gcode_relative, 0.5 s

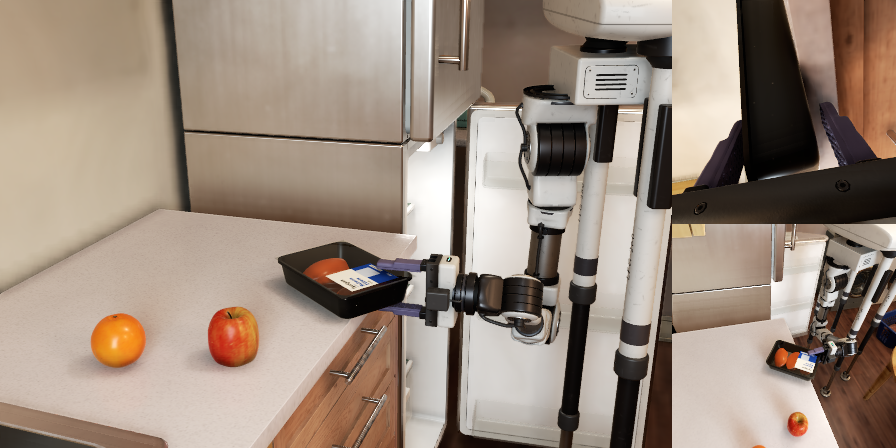R 567 224 933, 97 -26 0, 0 0 -100, 65. Camera 605 1398 1451, 3 -94 -33, -100 -3 -2

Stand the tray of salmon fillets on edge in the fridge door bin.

G91 G1 X3.0 Y-0.5 Z0.6 A0.0 B0.2 C0.0 S51.0
